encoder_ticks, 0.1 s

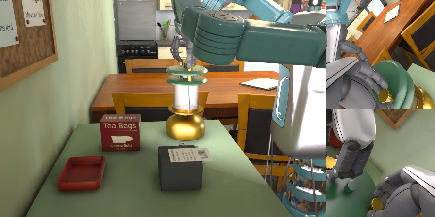R joints 140 32 -115 117 85 -57 68, 485 -80 287, 0 -1 -100, 95 32 0, 25, tips 16 27 124, 24 67 125, 6 67 125. L joints 103 32 -75 102 107 -71 -15, 448 31 285, 0 1 -100, -7 100 1, 26, tips 14 -27 124, 24 -68 125, 7 -68 126. Torso joints 275. Base. Camera 312 959 441, 23 -92 -32, -97 -24 0
3636,2415,735,3375,3015,1399,2827,25,16,27,124,24,67,125,6,67,125,3217,2415,1197,3209,3260,1243,1876,26,14,-27,124,24,-68,125,7,-68,126,275,0,0,2048

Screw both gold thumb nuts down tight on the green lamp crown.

3567,2489,779,3331,3143,1492,2418,26,16,26,124,24,67,125,6,67,125,3280,2452,1132,3330,3095,1305,2257,27,14,-26,124,24,-68,125,7,-68,126,276,0,0,2048
